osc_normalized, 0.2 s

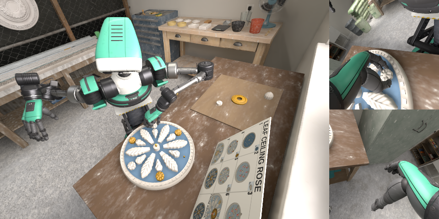R 284 -414 1021, -2 2 -100, 93 -36 -2, 96, tips 15 -12 123, 21 106 124, 4 107 126, -12 107 121, -28 104 102. L 366 36 850, 0 0 -100, 30 95 0, 29, tips 16 -24 124, 24 -67 126, 5 -68 125, -10 -43 56, -22 -42 51. Base. Camera 930 -107 1486, -68 27 -68, 45 89 -10

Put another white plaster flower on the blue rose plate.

[0.000, 0.000, 0.000, 0.000, 0.000, 0.000, -1.00, 0.000, 0.000, 0.000, 0.000, 0.000, 0.000, 0.000, 0.000, 0.000, 0.000, 0.000, 0.000, 0.000, 0.000, 0.000, 0.002, 0.000, -0.043, 0.000, 0.000, 0.000, 0.71, 0.000, 0.000, 0.000, 0.000, 0.000, 0.000, 0.000, 0.000, 0.000, 0.000, 0.000, 0.000, 0.000, 0.000, 0.000, 0.000, 0.000, 0.000]
